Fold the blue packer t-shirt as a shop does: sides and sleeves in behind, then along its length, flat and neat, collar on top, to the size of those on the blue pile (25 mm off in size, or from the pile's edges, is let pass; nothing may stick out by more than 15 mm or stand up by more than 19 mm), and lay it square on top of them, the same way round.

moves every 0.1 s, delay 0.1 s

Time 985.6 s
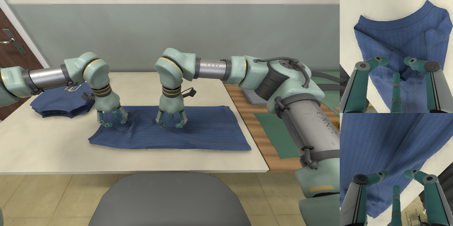C545 R502602336501600501500501400040t500472647i524514646m476514647e570546323 L443607342500600501471499596040t500528647i524486646m476486647e386545298 E500545

R488510499499500501500 L496500489500512500500
R491513499 L497504492500511500500
R494516499 L498508493500510500500
R495518499 L498513494500509500500
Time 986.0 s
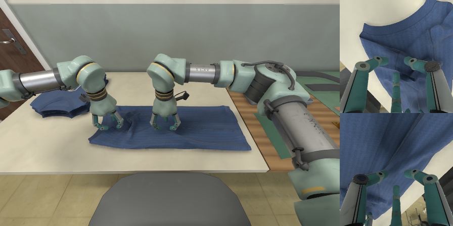C545 R498606336500600499500499400040t500472647i524514646m476514647e567548323 L441608338501600501484499599040t500528647i524486646m476486647e384545296 E500545

R497518499 L498516495500508500500
R498517499 L499516496500508500500
R499515499 L500514497500506500500
R500512499 L501510498500505500500
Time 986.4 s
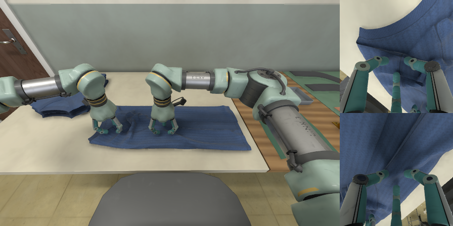C545 R496613336500600499500499400040t500472647i524514646m476514647e565554324 L440614337501600500496500600040t500528647i524486646m476486647e383549295 E500545

R501509499 L501508498500503500500
R501505499
L501501499500501500500
hold
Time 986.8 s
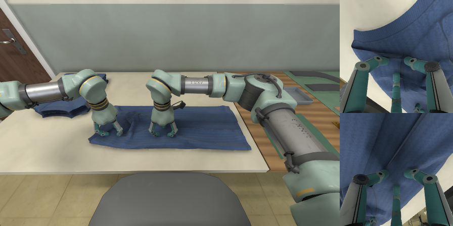C545 R496617336500600499500499400040t500472647i524514646m476514647e565556324 L440617336501600500499500600040t500528647i524486646m476486647e383550295 E500545

hold
Li501500500
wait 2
Li501500501
hold
R502499499 Lt500499500
Lm500499499
hold
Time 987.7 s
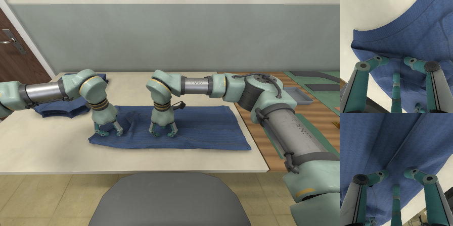C545 R496617336500600499500499400039t500472647i524514646m476514647e565556324 L440617337501600500500500600040t500528646i524486647m476486647e383550295 E500545

hold
Lm500499500
R501499498 L500499497500499501500
R502499497 L499499496500498501500
R503499497 L498499495500497501500t500501500m500500501
R503499496 L497499494500497500500i500499500
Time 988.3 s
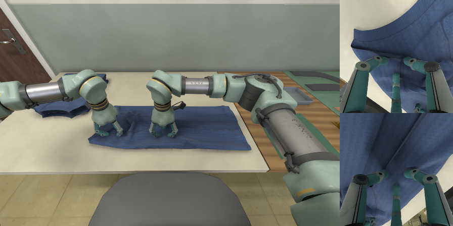C545 R496617335500600500500500400040t500472647i524514646m476514647e566556323 L440617336500600500498500600039t500527646i524486647m476486646e383550295 E500545

R503499496 L497499494500496500500
R503499496 L496499493500496500500
R503499496 L496499493500496500500
R503499496 L497499493500496500500
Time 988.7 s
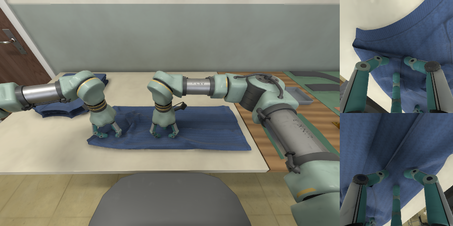C545 R497617334500600500500500400039t500472647i524514646m476514647e566556323 L439617334500600500495500600040t500528646i524486647m476486647e382550294 E500545

R503499495 L497499494500496501500
R503499495 L497499494500496501500i501499500
R503499496 L497499494500496501500
R503499496 L497498494500497500500
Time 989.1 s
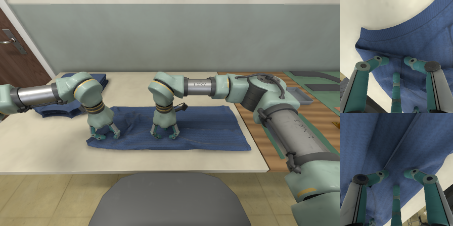C545 R498617333500600500500500400039t500472647i524514646m476514647e567556323 L437617332500600500490500599040t500528646i524486647m476486647e380550292 E500545

R503499496 L497499494500497500500
R503499496 L497499494500496500500
R503499496501500500500 L498499494
L498498495500497500500m501500500
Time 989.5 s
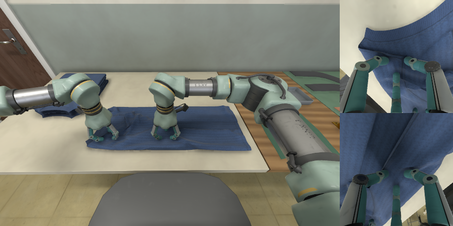C545 R499617332500600500500500400039t500472647i524514646m476514647e568556323 L436617331500600500485500599040t500528646i524486646m476486647e379550291 E500545

R502499497 L499499496
hold
hold
hold
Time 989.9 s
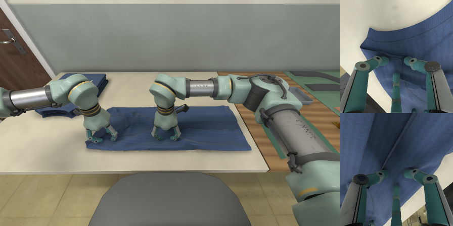C545 R499617331500600500500500400039t500472647i524514646m476514647e569556323 L435617330500600500483500598040t500528646i524486646m476486647e378551290 E500545

Li501500500
L501498499
Rm499500500 L502498499
hold
Lm499500500
hold
hold
Li500500501
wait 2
R501499498 L500499497500499501500
R502499497 L499499496500498500500i500500499
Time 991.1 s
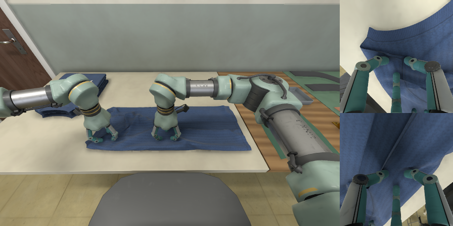C545 R499617331500600500500500400040t500472647i524514646m476514647e569556323 L435617330500600500483500598040t500528646i524486647m476486647e378551290 E500545

R502499496 L498499494500496500500
R502499495 L498498494500496500500
R502499495m501500500 L498498493500496500500m501500500
R502499495 L499498494500496500500
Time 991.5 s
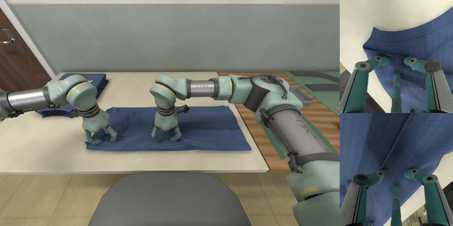C545 R499617330500600500500500400040t500472647i524514646m475514647e569556323 L435617328500600500479500598040t500528646i523486646m475486647e377551289 E500545

R503499496 L498499494500496500500
R502499495 L498499494500496500500i501500501
R502499495 L498499493500496500500
R502499495 L498499493500497500500
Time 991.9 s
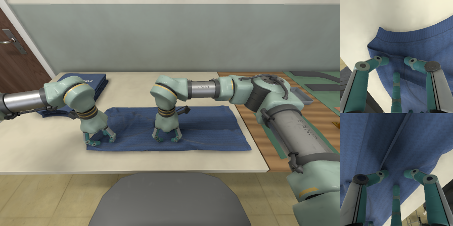C545 R500617329500600500500500400039t500472647i524514646m476513646e570556323 L434617326500600500474500597040t500528646i524486646m476487647e376551287 E500545

R502499495 L498499493500497500500
R502499495 L498499494500496500500
R502499495 L498498494500496500500i500499500m500499500
R503499496m500501500 L498498494500496501500
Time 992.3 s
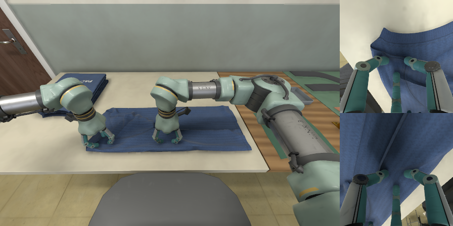C545 R500617328500600500500500400039t500472647i524514646m476513646e570556323 L433617324500600500470500595039t500528646i524487647m476486647e375552285 E500545

R503499496499500500500 L499499495500497501500
L500499496500497500500
L500499497
hold
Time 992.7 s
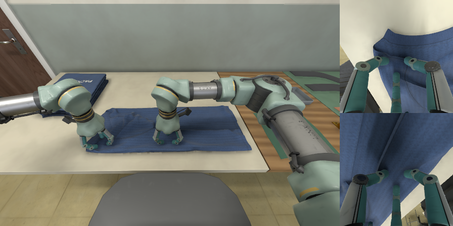C545 R501617327500600500500500400039t500472647i524514646m476514646e571557323 L432617323500600500466500594040t500528646i524486647m476486647e374552284 E500545

hold
Li501500500
hold
hold
hold
Li502499500
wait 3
Li501500501
hold
R501499498
hold
Lm500501500
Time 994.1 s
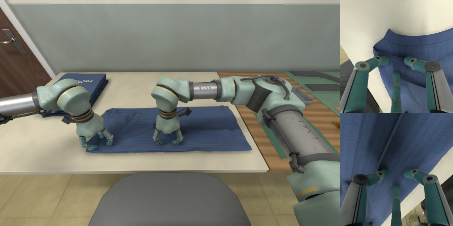C545 R501617327500600499500499400040t500472647i524514646m476514646e571557323 L432617323500600500465500594040t500528646i525486647m476486647e374552284 E500545

hold
hold
Li500499500
Li500499500m500499500
Li500499500
Li501500500
Li500501500
hold
hold
hold
hold
hold
hold
Lm501500500
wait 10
Lm500500499
hold
hold
Lm500500501
hold
R501498499 L501498499t500496500i496502500m502501501
R501495499 L501495499t500490500m504503500
R501490499 L501492499t500495500i495502500m505503500
R501485499 L501487499t500495500i495502500m505503500
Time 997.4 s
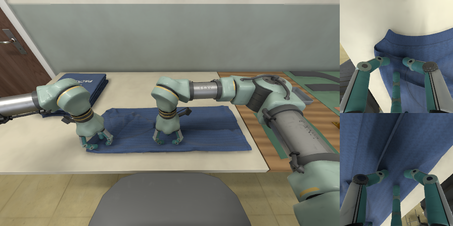C545 R501616327500600499500499400040t500472647i524514646m476514646e571556323 L432616323500600500465500594030t500521647i521488647m479488647e374551284 E500545

R501480500 L501483500t500497500i495503500m505503500
R502476500 L502480500t500494498i494504497m506504497
R502473500501500501500 L502478501t500485493i483510490m518510490
R502475501501499501500 L503481502t500496499i494503498m506503498
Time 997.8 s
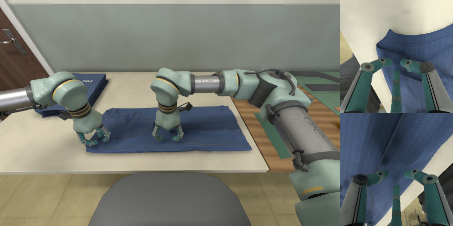C545 R501608327500600500500500400040t500472647i524514646m476514646e571551323 L432610323500600500465500594013t500515644i512493644m487493644e374548284 E500545

R503479501501497500500 L503484503501501501500t500494498i491505496m510505496
R504483503500495500500 L505490506t500508504i509495505m491495505
R505485504500493500500 L507493510t500507503e509493511
R506487506500492500500 L510495515500500500500i508495504
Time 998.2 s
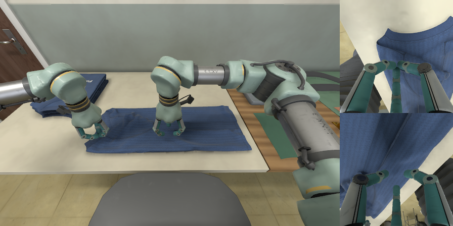C545 R502602328500600500505500400040t500472647i524514646m476514646e572546322 L433606325499600500466499594013t500516646i512493645m488493645e376546286 E500545

R508488508500491500500 L512495519m496498502
R510489510500491500500 L514496522
R511489512500492500500 L516496525
R512489513500492500500 L517497527
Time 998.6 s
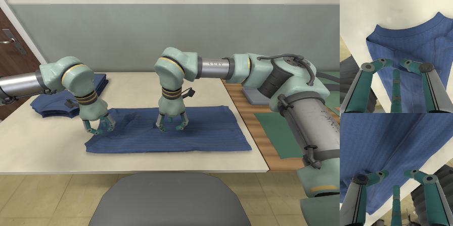C545 R505598332500600500516500401040t500472647i524514646m476514646e574542322 L438605333500600500466500594020t500518647i515491646m484491647e381544292 E500545

R513490515500492500500 L517497528
R515491517500492500500 L517497528
R516492518500492500500 L517497527
R517492520500492500500 L516498525
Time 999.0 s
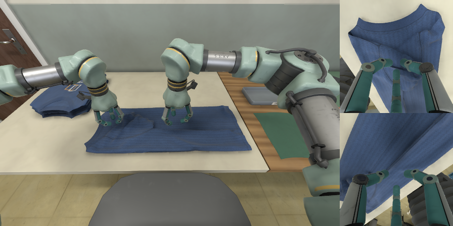C545 R509596337500600500524500403040t500472647i524514646m476514646e577539321 L443604342500600500466500594020t500518647i515491646m484491647e387544298 E500545

R518492521501492500500 L515498523
R519493523501491500500 L513498519
R520494524500491500500 L511499516
R521495526500492500500 L509503511
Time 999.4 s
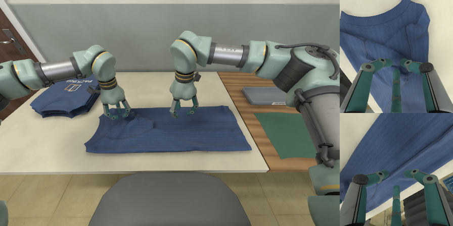C545 R515594345500600500534500406040t500472647i524514646m476514646e580536319 L448604350500600500466500594020t500518647i515491646m484491647e394543304 E500545

R522495527500492500500 L507508509
R522496527501492500500 L505514506
R521497526501493500500 L504518505
R519498523500494500500 L503520503
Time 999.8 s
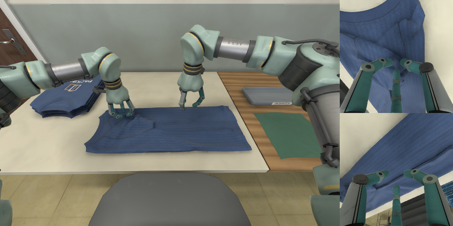C545 R522592355500600500544500410040t500472647i524514646m476514646e582535318 L450608354500600500466500594020t500518647i515491646m484491647e397545307 E500545

R516498519500495500500 L503518502
R513498515500496500500 L502515500
R509498511501497500500 L502510499
R506498506 L501505499
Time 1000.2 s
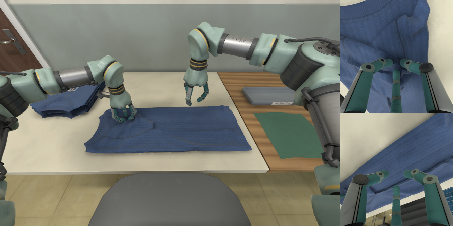C545 R528592362500600500549500413040t500472647i524514646m476514646e583534318 L450615355499600500466500594020t500518647i515491646m484491647e398549308 E500545

hold
R501499499
hold
hold
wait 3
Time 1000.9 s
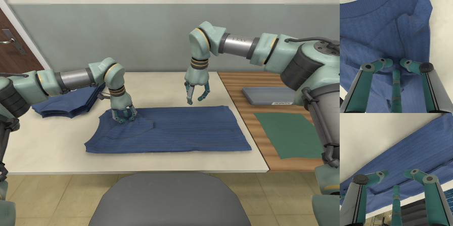C545 R529592363500600500550500413040t500472647i524514646m476514646e583534318 L451616355500600500466500594020t500518647i515491646m484491647e398550308 E500545

hold
L500500499
L499500500
L498501501
L497500501
L497500501500499500500
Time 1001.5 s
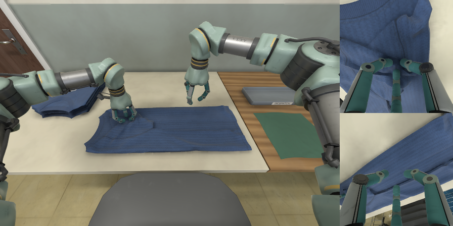C545 R529592363500600500550500413040t500472647i524514646m476514646e583534318 L450616355500600500466500594020t500518647i515491646m484491647e398550308 E500545

L497499501
L497499502
L497499502
L496499502
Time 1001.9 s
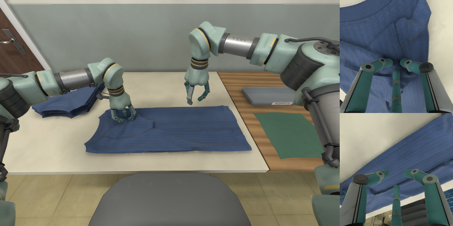C545 R529592363500600500550500413040t500472647i524514646m476514646e583534318 L449616356500600500465500594020t500518647i515491646m484491647e398551308 E500545

L496499502
L496498503
L496498503
L496498503500500500500
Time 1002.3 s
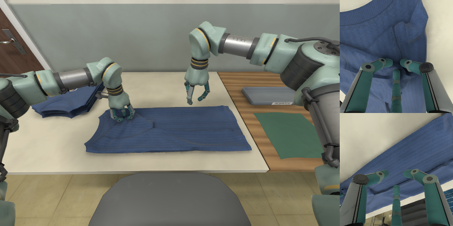C545 R529592363500600500550500413040t500472647i524514646m476514646e583534318 L447616357500600500465500594020t500518647i515491646m484491647e398551308 E500545

L497499502m501500500
L498496501
L500492499
L501487499
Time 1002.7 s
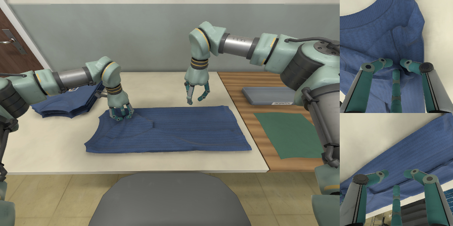C545 R529592363500600500550500413040t500472647i524514646m476514646e583534318 L446616358500600500466500594020t500518647i515491646m484490647e398550308 E500545

R500499498 L501483498
L502481498
L503480498m499500500
L505485497
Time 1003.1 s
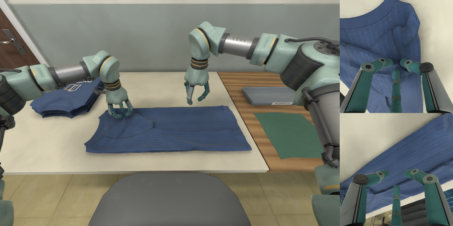C545 R528592363500600500550500413040t500472647i524514646m476514646e583534318 L447610358500600500465500594020t500518647i515491646m485491647e398546307 E500545

L508491496
L512495494
L517497493
L522497491
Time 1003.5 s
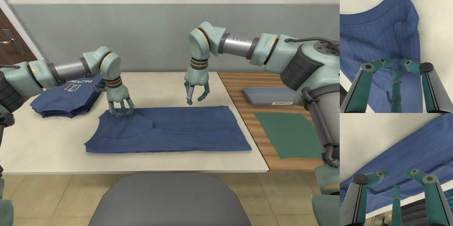C545 R528592363500600500550500413040t500472647i524514646m476514646e583534318 L450607357500600500466500594021t500518647i515491646m484491647e399545308 E500545

L525498490
L527498489
L527498489
L525498490
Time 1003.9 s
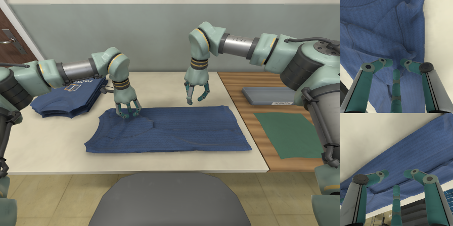C545 R528592363500600500550500413040t500472647i524514646m476514646e583534318 L459607353500600500465500594021t500518647i515491646m484491647e403545311 E500545

L522499491
L516500492
L512501493
L508507495
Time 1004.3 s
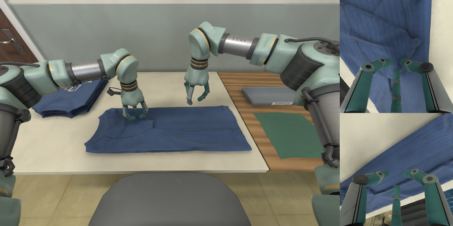C545 R528592363500600500550500413040t500472647i524514646m476514646e583534318 L465607351500600500466500594021t500518647i515491646m484491647e406546312 E500545

L506512496
L503517497
L502517497
L501514498
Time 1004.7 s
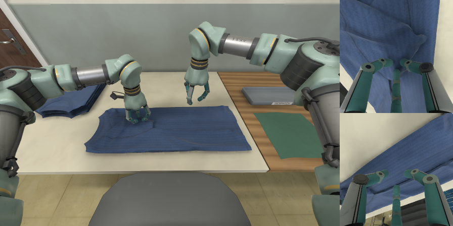C545 R528592363500600500550500413040t500472647i524514646m476514646e583534318 L467612350500600500465500594021t500518647i515491646m484491647e407548313 E500545

L501510498
L501505499
L501501498
L501495498
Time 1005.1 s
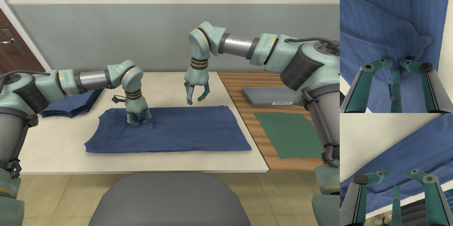C545 R528592363500600500550500413040t500472647i524514646m476514646e583534318 L468616350500600500465500594020t500518647i515491646m484491647e408551313 E500545

L501488498
L502479497
L504473496
L507471495
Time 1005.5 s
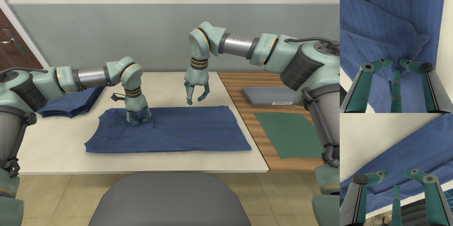C545 R528592363500600500550500413040t500472647i524514646m476514646e583534318 L468611349500600500465500594020t500518647i515491646m484491647e408549313 E500545

L510473493
L513476492500499500500
L515479491500498500500
L518482490
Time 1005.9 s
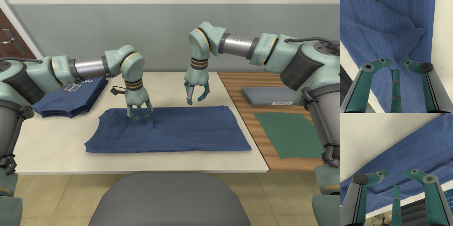C545 R528592363500600500550500413040t500472647i524514646m476514646e583534318 L472602347500600500465500594020t500518647i515491646m484491647e409543314 E500545

L522483489500498500500
L526484488500498500500
L528485487500497500500
L531487486
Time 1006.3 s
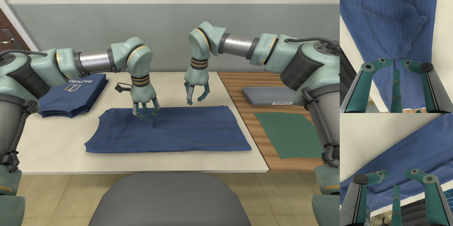C545 R528592363500600500550500413040t500472647i524514646m476514646e583534318 L479597344500600500463500593020t500518647i515491646m484491647e414540315 E500545

L534488485500498500500
L537490484500498500500
L539492484500498499500
L539494484500498499500
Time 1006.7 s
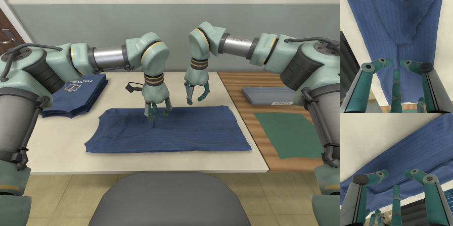C545 R528592363500600500550500413040t500472647i524514646m476514646e583534318 L493593338500600500460500592020t500518647i515491646m484491647e426537319 E500545

L536496485500498500500
L529497487500498500500
L521498490
L512498494
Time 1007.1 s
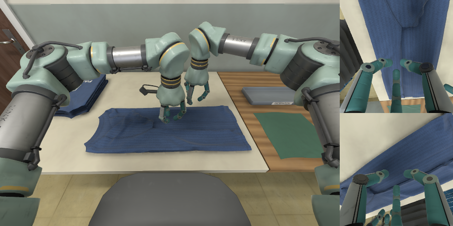C545 R528592363500600500550500413040t500472647i524514646m476514646e583534318 L504592334499600500458500591020t500518647i515491646m484491647e434537321 E500545

hold
hold
hold
hold
hold
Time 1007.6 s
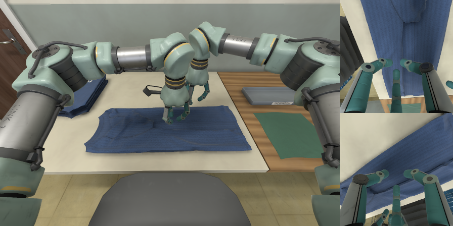C545 R528592363500600500550500413040t500472647i524514646m476514646e583534318 L506592333500600500458500591020t500518647i515491646m484491647e437537321 E500545

L499499499
L498499499
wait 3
B500499500
B500493500
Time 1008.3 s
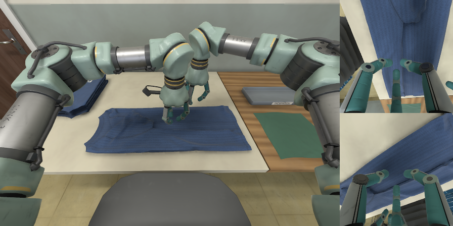C545 R528592363500600500550500413040t500472647i524514646m476514646e583534318 L506592333500600500458500591020t500518647i515491646m484491647e437537321 E500545

B501481500
B501468500
B501455500
B502446500
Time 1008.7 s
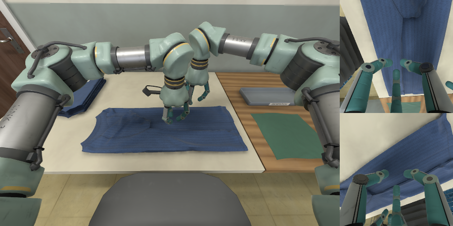C545 R529592363501600500550500413040t500472647i524514646m476514646e585534318 L506592333501600500458500591020t500518647i515491646m484491647e439537321 E500545

B502439500
B502437500
B502438501
B502442501
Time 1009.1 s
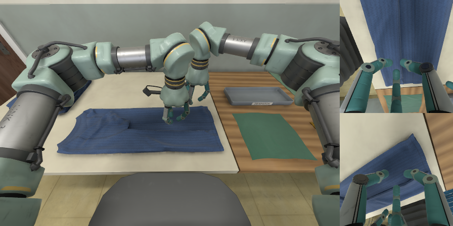C545 R528592363500600500550500413040t500472647i524514646m476514646e582534318 L506592333500600500458500591020t500518647i515491646m484491647e437537321 E500545

B501449500
B501459500
B501471500
B501485500
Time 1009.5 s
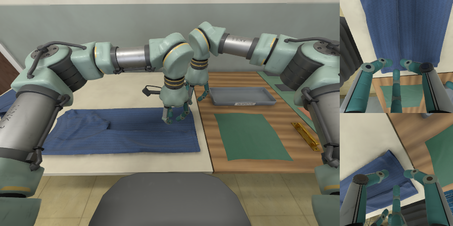C545 R528592363499600500550501413040t500472647i524514646m476514646e581534318 L505592333499600500458500591020t500518647i515491646m484491647e435537321 E500545

hold
hold
hold
hold
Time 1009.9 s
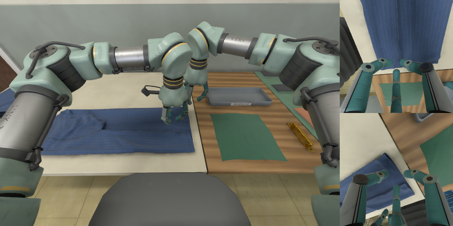C545 R527592363500600500550500413040t500472647i524514646m476514646e582534318 L505592333500600500458500591020t500518647i515491646m484491647e436537321 E500545

R504499499
hold
hold
hold
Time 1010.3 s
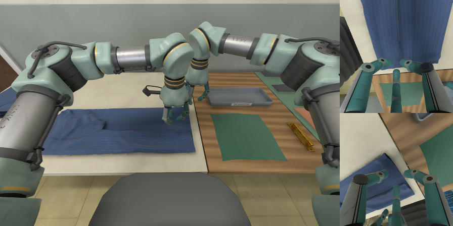C545 R528592363500600500550500413040t500472647i524514646m476514646e582534318 L505592333500600500458500591020t500518647i515491646m484491647e436537321 E500545

hold
hold
hold
R499500499t500496500i503502500m496502500 L501501497t500505500i505498500m496497500
R497503500 L503503496t500513500i512493500m489493500
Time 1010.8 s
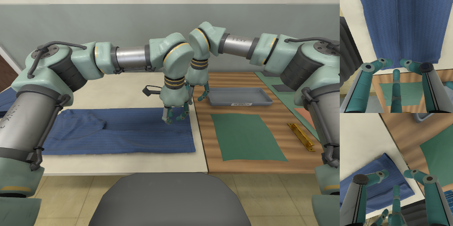C545 R528592363500600500550500413040t500472647i524514646m476514646e583534318 L506592333500600500458500591020t500518647i515491646m484491647e437537321 E500545

R495506501t500497500 L506506493500499500500
R493508502i502501500 L508508491500498500500
R492510503 L510510489500498500500t500503500
R492511503 L511511488500498500500
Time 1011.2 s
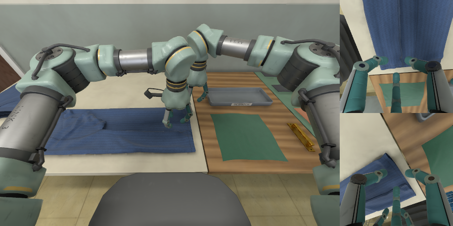C545 R527595364500600500550500413047t500468647i527516646m472516647e581536319 L508595331500600500456500590045t500531647i527484646m474484647e439540322 E500545

R491512503 L511512488500498500500
R491511503 L511512488
R491512503 L511512488500498500500
R491512503 L511511488
